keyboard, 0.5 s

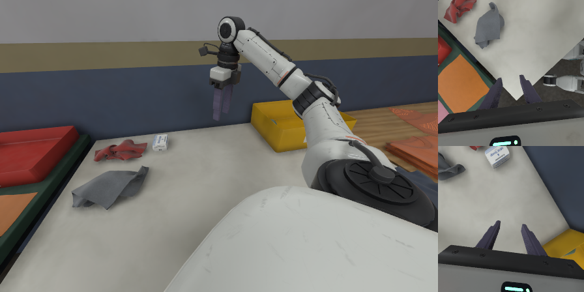R 9 260 577, -10 99 8, 50 -1 86, 60. L -374 247 77, 3 96 26, 92 8 -39, 49. Base. Head -57 36. Camera 450, 0 58 81, 100 0 0

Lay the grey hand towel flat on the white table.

R> a109 f12 s48 k1 q17 l1 x8 L> d15 f21 w80 q3 l1 x8
